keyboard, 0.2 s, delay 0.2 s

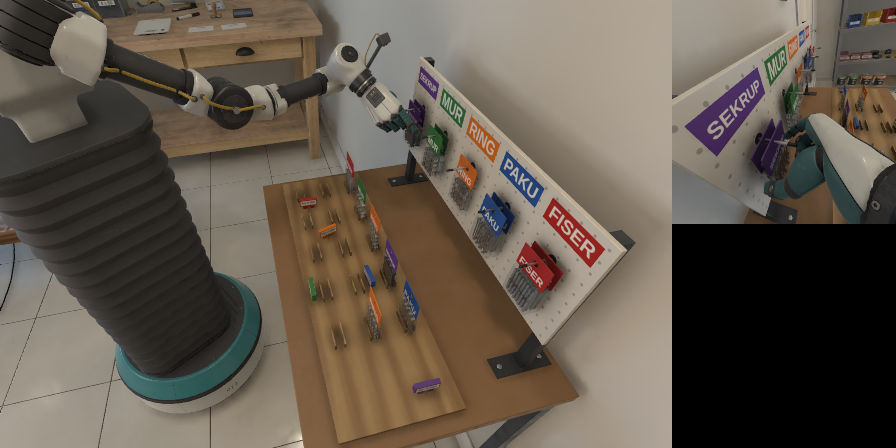R 186 485 837, 69 71 16, 23 0 -97, 50, tips 16 3 125, 15 91 126, 6 44 64, -10 42 57, -22 41 52. Base. Camera 716, -1 71 70, 100 1 0

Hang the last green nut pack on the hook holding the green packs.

> a27 s7 z11 thumb 0 1 0 middle 0 0 2 little 0 0 2
